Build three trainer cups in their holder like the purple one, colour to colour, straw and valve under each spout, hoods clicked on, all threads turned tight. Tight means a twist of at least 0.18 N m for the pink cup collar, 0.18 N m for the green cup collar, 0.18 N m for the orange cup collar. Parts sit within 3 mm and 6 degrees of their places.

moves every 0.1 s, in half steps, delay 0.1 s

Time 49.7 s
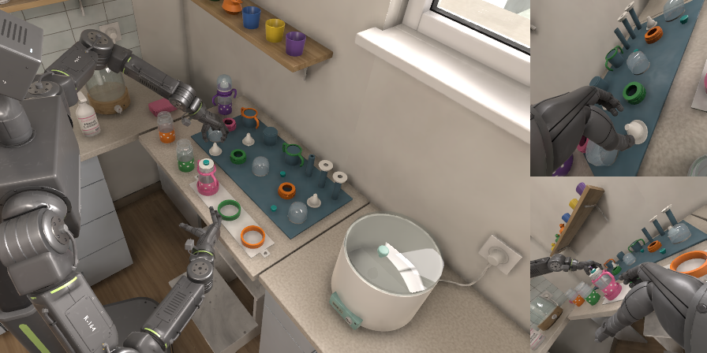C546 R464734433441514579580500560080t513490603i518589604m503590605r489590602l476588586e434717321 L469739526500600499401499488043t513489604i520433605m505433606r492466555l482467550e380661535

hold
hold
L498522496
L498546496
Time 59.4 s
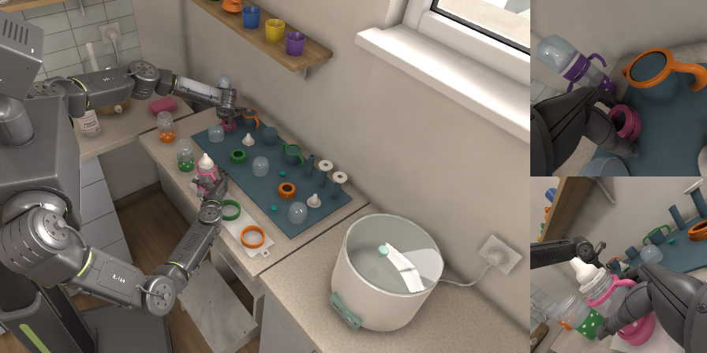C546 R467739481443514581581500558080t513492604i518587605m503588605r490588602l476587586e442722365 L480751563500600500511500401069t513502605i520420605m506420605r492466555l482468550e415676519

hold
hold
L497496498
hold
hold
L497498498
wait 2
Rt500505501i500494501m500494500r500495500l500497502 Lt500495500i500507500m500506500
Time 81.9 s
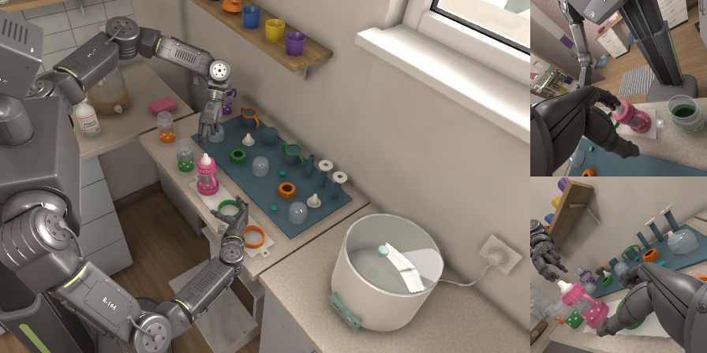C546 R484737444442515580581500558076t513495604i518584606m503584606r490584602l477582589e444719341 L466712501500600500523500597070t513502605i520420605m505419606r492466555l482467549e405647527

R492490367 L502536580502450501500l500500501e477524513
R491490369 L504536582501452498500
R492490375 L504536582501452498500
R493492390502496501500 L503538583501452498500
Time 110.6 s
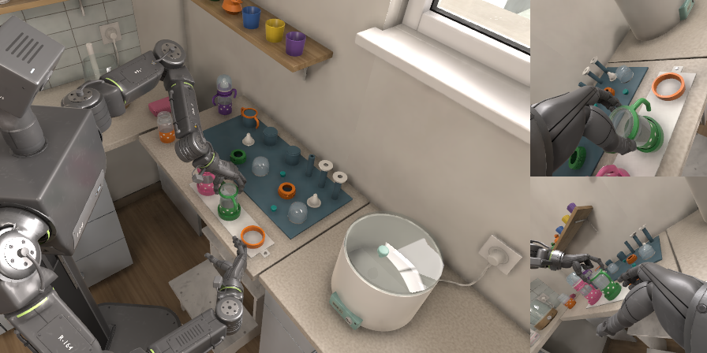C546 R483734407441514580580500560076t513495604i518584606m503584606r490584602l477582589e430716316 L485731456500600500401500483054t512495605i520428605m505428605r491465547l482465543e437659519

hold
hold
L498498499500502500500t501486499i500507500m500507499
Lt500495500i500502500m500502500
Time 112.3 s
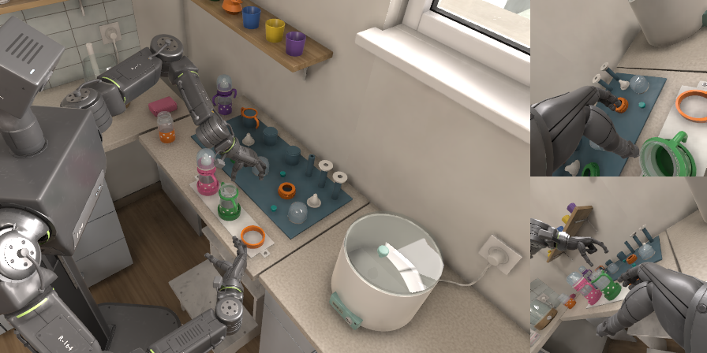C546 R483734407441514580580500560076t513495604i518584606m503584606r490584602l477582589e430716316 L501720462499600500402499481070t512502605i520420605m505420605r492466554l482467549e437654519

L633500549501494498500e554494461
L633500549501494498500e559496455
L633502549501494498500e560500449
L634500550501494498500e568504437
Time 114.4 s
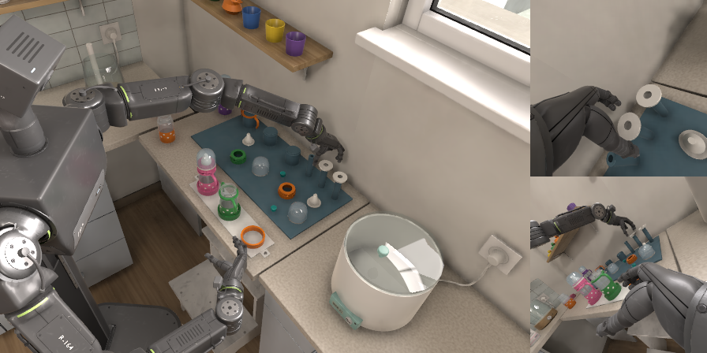C546 R483734407441514580580500560076t513495604i518584606m503584606r490584602l477582589e430716317 L563724486500600500404500471070t512502605i520419605m505419605r492466555l482467550e467662487

hold
L497514498t500498500i499503500m500503500
L497528498t500496500i499506500m500505500
L497528498t500496500
Lt500496500i500504500m500504500
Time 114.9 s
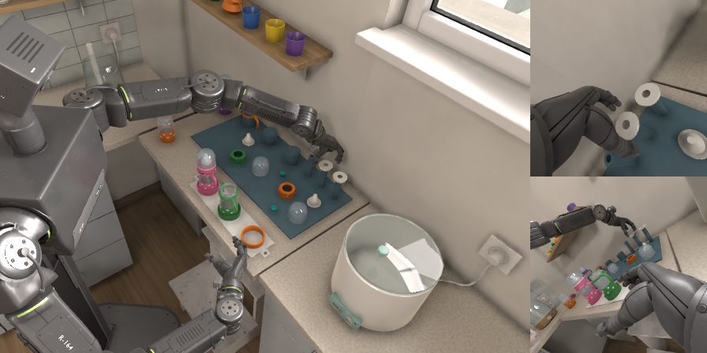C546 R483734407441514580580500560076t513495604i518584606m503584606r490584602l477582589e430716317 L563726486500600500404500471066t512500605i520422605m505422605r492466555l482467550e467663487

Lt500499500i500501500m500501500
Lt500494500i500504500m500503500
Lt500499500i500501500m500501500
Lt500496500i500502500m500503500
Lt500501500i500498500m500499500
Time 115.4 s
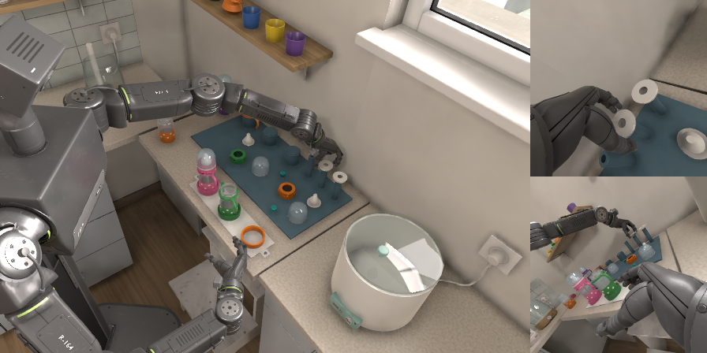C546 R483734407441514580580500560076t513495604i518584606m503584606r490584602l477582589e430716317 L563728486500600500404500471055t513494605i520427605m505427605r492466555l482467550e467664486

Lt500496500i500506500m500505500
L497498498500502500500t500491500i500512500m500510500
Lt500489500m500512500
Lt500490500i500512500m500512500
Lt500501500i500501500m500504500
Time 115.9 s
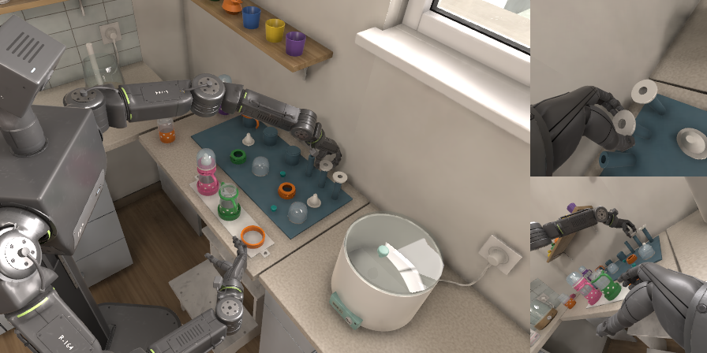C546 R483734407441514580580500560076t513495604i518584606m503584606r490584602l477582589e430716317 L563728486500600500404500472042t512489605i520436605m505435606r492466555l482467550e468665486

Lt501495499i500501499m500501499
L496484499t501489498i499502499m500502498r500500498l501499498
L494458498t501486498i499505499m500503498
L496424499t500488499m500505499r500500497
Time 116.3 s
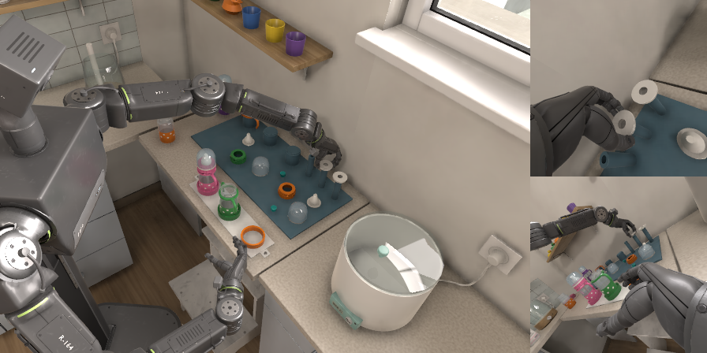C546 R483734407441514580580500560076t513495604i518584606m503584606r490584602l477582589e430716317 L563726486500600500404500472040t513488604i520436605m505435605r492466554l482467548e467663487

Re502500501 L494396498t500488499i500508499m500508499l500500498e495444516
L495388497500502500500r500500498
L495394497r500500498l500500498
L486416493500504500500t501487498r500500498l500500498
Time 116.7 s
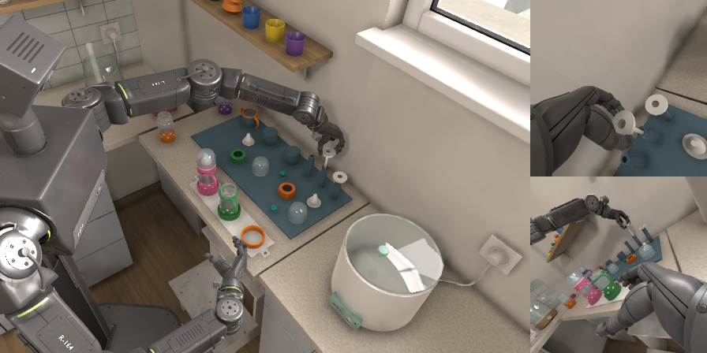C546 R483734407441514580580500560076t513495604i518584606m503584606r490584602l477582589e430716316 L563711486500600500404500472039t513489605i520437605m506436606r492466552l482467547e466656490

L467444488500504500500
L439468479500508500500i499506499r500500498l500499498
L413482469500510500500
L389490461499514502500e435474577
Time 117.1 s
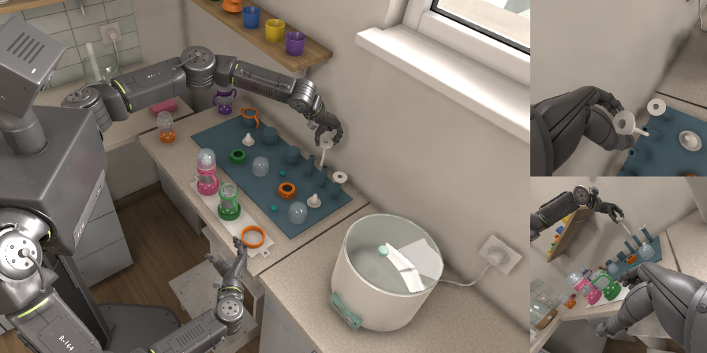C546 R483734407441514579580500560076t513495604i518584606m503584606r490584602l477582589e430716316 L555702483501600501403501476039t513488605i520437605m506436606r492466549l482466544e459648499

L375494453499514502500r500499498l500499499
L366494450499516502500
L364494448499516502500
L364494448499516504500
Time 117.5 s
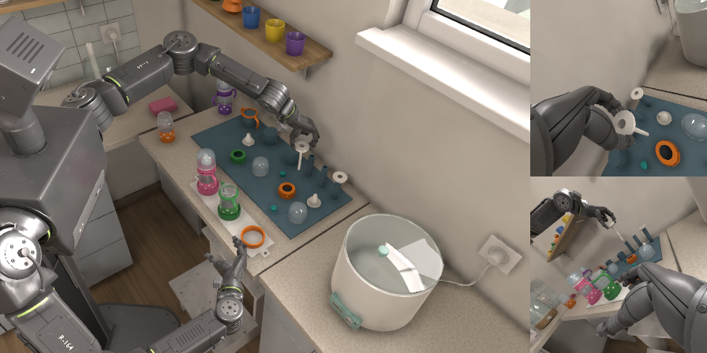C546 R483734407441514579580500560076t513495604i518584606m503584606r490584602l477582589e430716316 L537701476501600501401502484039t513488605i520437605m506436606r492466548l482465543e450646509

L364496448499516504500r500499499
L364494448499516504500e440506540
L364494448499516502500e441504535
L366494450499516502500
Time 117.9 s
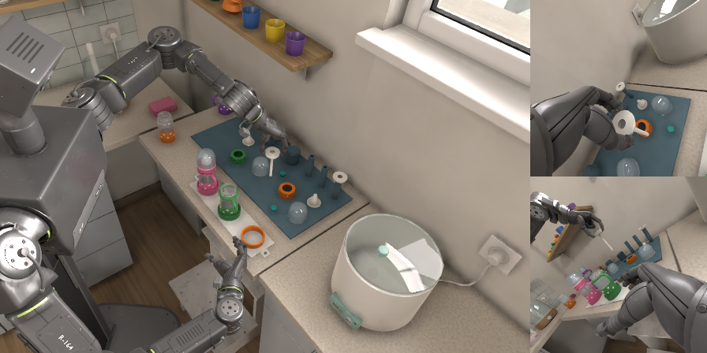C546 R483734407441514579580500560076t513495604i518584606m503584606r490584602l477582589e430716317 L514700468501600501400501493039t513488605i520437605m506436606r492465547l482465543e438647518

L367496451499516502500
L379496454499516504500
L397498461499514504500
L424512469501510503500
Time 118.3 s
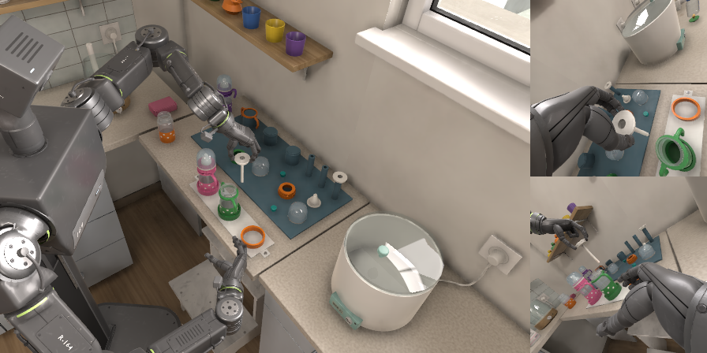C546 R483734407441514579580500560076t513495604i518584606m503584606r490584602l477582589e430716317 L493699459501600501400501502039t513488605i520437605m506436606r492465547l482465543e428649523

L451534480499506502500
L474562488499504502500
L489588495
L494600498
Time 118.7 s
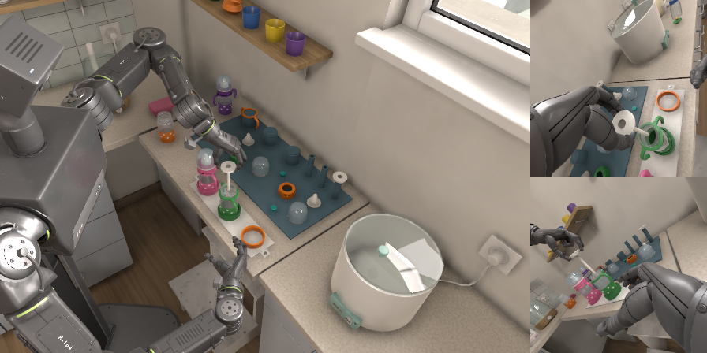C546 R483734407441514580580500560076t513495604i518584606m503584606r490584602l477582589e430716317 L485705456500600500400500506039t513488605i520437605m506436606r492465547l482465543e425652524

L496598499e520518492
L496576499
L497542498
hold
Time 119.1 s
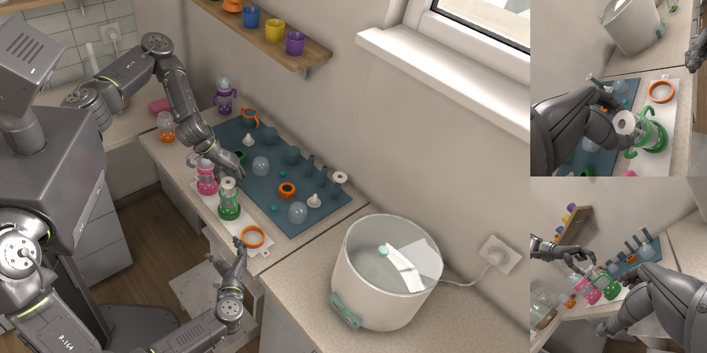C546 R483734407441514580580500560076t513495604i518584606m503584606r490584602l477582589e430716316 L485721456500600500400500506039t513488605i520437605m506436606r492465547l482465543e428655523

L497502498
hold
hold
L498506499
L501512498
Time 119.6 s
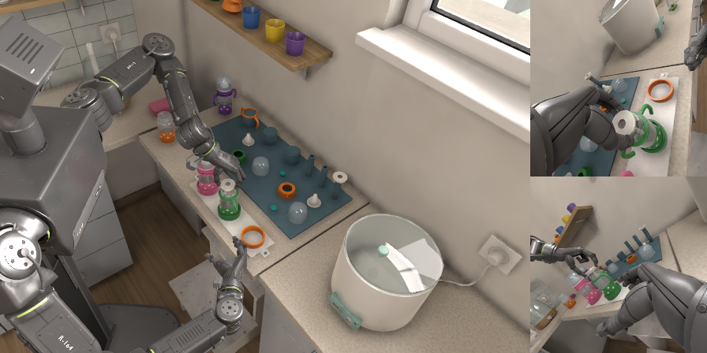C546 R483734407441514580580500560076t513495604i518584606m503584606r490584602l477582589e430716316 L485722456500600500400500506039t513488605i520437605m506436606r492465547l482465543e429656523

L501516498
L499514497
hold
L497504498
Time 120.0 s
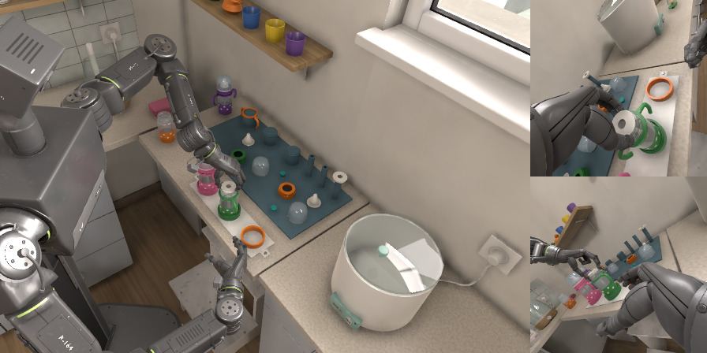C546 R483734407441514580580500560076t513495604i518584606m503584606r490584602l477582589e430716316 L485725456500600500400500506039t513488605i520437605m506436606r492465547l482465543e430656522

L498500499
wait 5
L500498500t502487499m499507498r499499500
hold
hold
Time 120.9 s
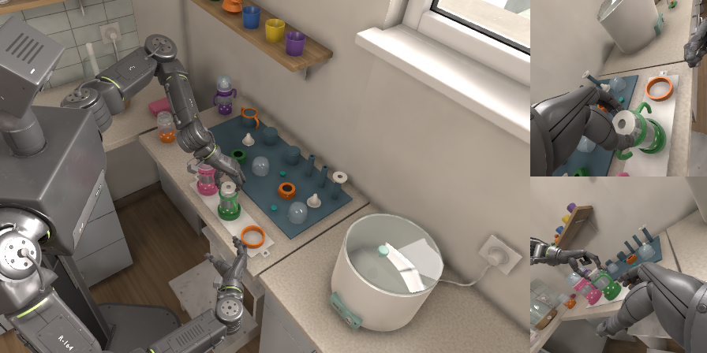C546 R483734407441514580580500560076t513495604i518584606m503584606r490584602l477582589e430716316 L485725456500600500400500506039t513488605i520437605m506436606r492464547l482465543e430656522

hold
hold
L497500498500502500500t500493499i499503499m500503499
Lt499500500i500501500m501500500
